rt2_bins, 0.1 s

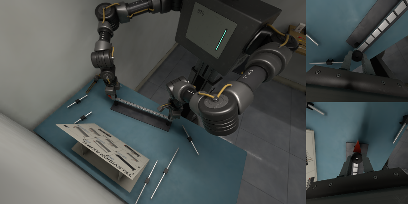R 547 -221 109, 0 0 -100, -67 -74 0, 28. L 362 106 108, 0 0 -100, -55 -84 0, 28. Base. Camera 745 313 861, -40 -39 -83, -77 63 8

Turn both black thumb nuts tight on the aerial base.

0 128 128 128 128 128 88 254 128 128 128 128 128 91 255 128 128 128
